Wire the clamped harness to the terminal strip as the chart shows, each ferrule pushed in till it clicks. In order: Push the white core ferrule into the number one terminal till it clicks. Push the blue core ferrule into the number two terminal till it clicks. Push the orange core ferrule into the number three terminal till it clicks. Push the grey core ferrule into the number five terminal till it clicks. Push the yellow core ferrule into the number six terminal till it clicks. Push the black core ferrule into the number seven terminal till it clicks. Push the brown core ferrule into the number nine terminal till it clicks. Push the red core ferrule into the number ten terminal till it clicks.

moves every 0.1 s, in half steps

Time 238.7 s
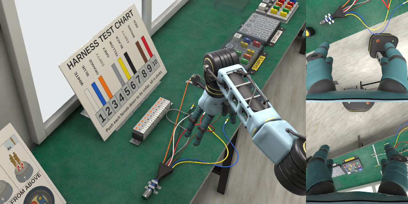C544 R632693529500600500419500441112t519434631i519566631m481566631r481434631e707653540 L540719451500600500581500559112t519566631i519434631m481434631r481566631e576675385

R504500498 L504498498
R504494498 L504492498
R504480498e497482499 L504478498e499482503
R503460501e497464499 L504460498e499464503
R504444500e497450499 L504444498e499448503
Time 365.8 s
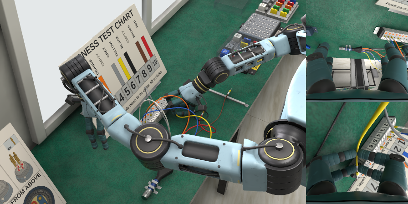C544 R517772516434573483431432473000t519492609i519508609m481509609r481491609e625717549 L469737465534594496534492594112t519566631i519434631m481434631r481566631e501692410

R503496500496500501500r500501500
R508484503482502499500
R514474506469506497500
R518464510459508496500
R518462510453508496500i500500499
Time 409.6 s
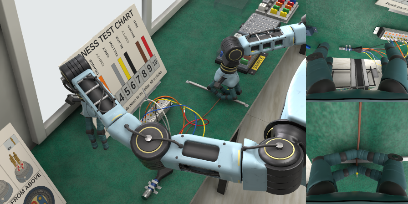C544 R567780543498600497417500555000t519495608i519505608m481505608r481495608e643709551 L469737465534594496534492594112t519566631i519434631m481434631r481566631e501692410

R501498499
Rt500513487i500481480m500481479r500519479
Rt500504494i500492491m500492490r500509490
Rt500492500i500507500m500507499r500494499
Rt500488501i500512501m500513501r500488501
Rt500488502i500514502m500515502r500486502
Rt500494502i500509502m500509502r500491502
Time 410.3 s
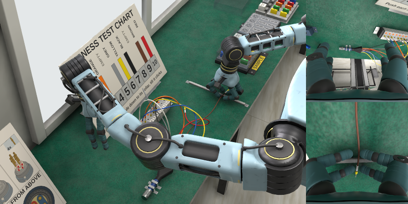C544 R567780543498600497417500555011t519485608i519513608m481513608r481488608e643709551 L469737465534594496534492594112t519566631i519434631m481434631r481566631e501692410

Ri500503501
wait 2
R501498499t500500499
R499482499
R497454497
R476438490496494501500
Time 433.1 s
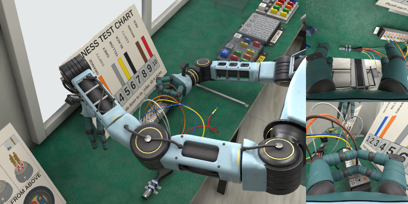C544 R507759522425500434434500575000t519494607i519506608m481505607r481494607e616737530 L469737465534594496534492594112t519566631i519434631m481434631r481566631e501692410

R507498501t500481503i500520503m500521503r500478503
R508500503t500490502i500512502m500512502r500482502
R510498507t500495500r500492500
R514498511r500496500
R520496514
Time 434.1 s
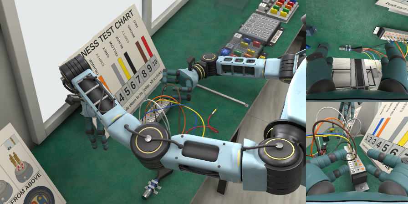C544 R513758528425500434434500575034t519475609i519526610m481525610r481475610e621736532 L469737465534594496534492594112t519566631i519434631m481434631r481566631e501692410

R555488533509498492500r500500501
R564490521517496486500r500501500
R566492505526494477500r500500499
R567496490530492473500e573450543
R565500483533492470500
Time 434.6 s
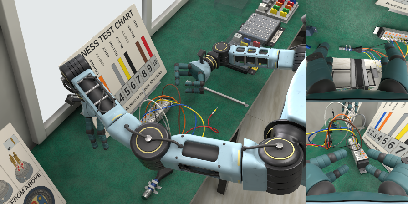C544 R526756533427516434433499574034t519475609i519526610m481525610r481475610e634730539 L469737465534594496534492594112t519566631i519434631m481434631r481566631e501692410

R564504479533492468500
R561506479533492468500
R559506480533492468500
R558508482535492468500
R555510482535492468500
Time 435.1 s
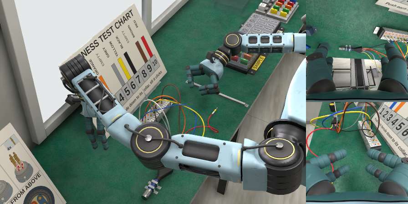C544 R538759529437547438429497570034t519475609i519526610m481525610r481475609e646717546 L469737465534594496534492594112t519566631i519434631m481434631r481566631e501692410

R551512483534490466500
R550514485534492466500
R547516485534492466500
R547516485535492468500
R545518486535492468500
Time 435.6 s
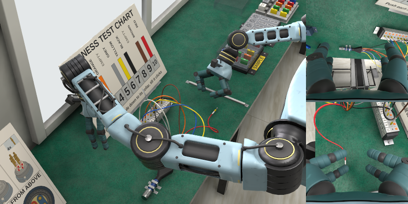C544 R548762526455574450424498565034t519475609i519526610m481525610r481475609e649707550 L469737465534594496534492594112t519566631i519434631m481434631r481566631e501692410

R545518489535492468500
R545518489534492466500
R542518489531494469500
R531512492523496477500
hold
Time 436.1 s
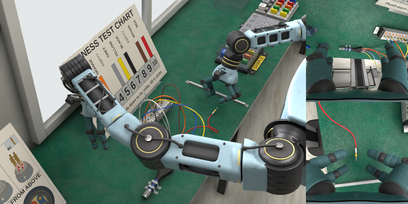C544 R557767525474591467421500562034t519475609i519526610m481525610r481475609e647706552 L469737465534594496534492594112t519566631i519434631m481434631r481566631e501692410

R508502497506498494500
hold
hold
hold
R496510490511496492500t500512500i500489499m500489499r500512500
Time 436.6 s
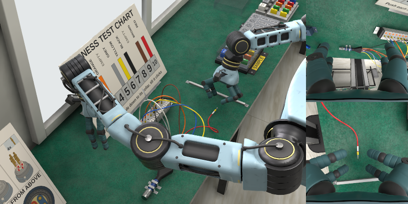C544 R558767525476592469421500561034t519475609i519526610m481525610r481475609e647706552 L469737465534594496534492594112t519566631i519434631m481434631r481566631e501692410

R490522482524490485500
R485532476533488479500t500508500i500489500
R483536474537486478500t500504497i500492496m500492496r500507496
R483536474537486478500t500502500i500497500m500497500r500502500
R485538476535488479500t500505497i500494496m500494496r500506496
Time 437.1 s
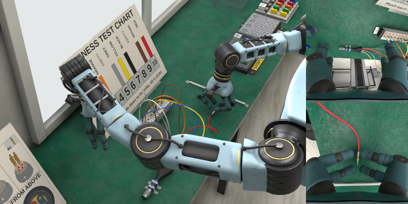C544 R556774521493599488415500553009t519487608i519512608m481512608r481488608e635716550 L469737465534594496534492594112t519566631i519434631m481434631r481566631e501692410

R487538479527490485500t500499501i500501501m500501501r500499501
R489536483517494489500t500499501m500501502
R492532486i500502502r500498502
R494528489
R497520492
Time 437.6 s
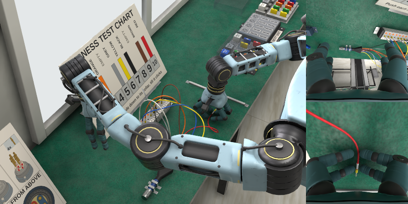C544 R554781518499600498414501551009t519487609i519512609m481513609r481488609e626722546 L469737465534594496534492594112t519566631i519434631m481434631r481566631e501692410

hold
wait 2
Rr500499501
hold
R501502499t500505500i500495500m500496501r500504501
R501498499
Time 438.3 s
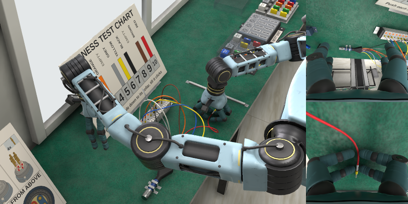C544 R553782518499600498414500551004t519490609i519510609m481511608r481489608e625722546 L469737465534594496534492594112t519566631i519434631m481434631r481566631e501692410

R501496499t500505500m500496501r500504501
Rt500505501i500495501m500496501r500504501
Rt500505500i500495500m500500501r500499500
Rt500505500i500495500m500501500r500499500
Rt500506499i500494499
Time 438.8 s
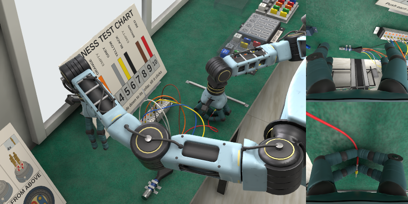C544 R553781518499600498414500551000t519495611i519507611m481509610r481490609e626722546 L469737465534594496534492594112t519566631i519434631m481434631r481566631e501692410

Ri500493498
R501500499t500505495i500492494m500493496r500506496
R501498499t500512488i500483483m500484487r500516487
R500484497496500504500t500516481i500476472m500478478r500521478
R497458492490502510500t500517481i500475470m500480478r500521478
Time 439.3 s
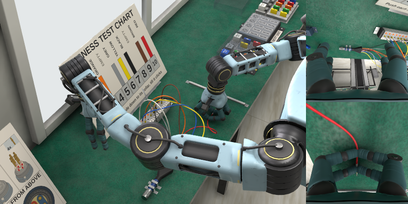C544 R553781518499600497414500551000t519496610i519506611m481505607r481494608e626722546 L469737465534594496534492594112t519566631i519434631m481434631r481566631e501692410

R494438489483504514500i500476471
R492426486479504518500e521472518
R492436489482504515500r500521477
R494458491m500482481
Rt500517482
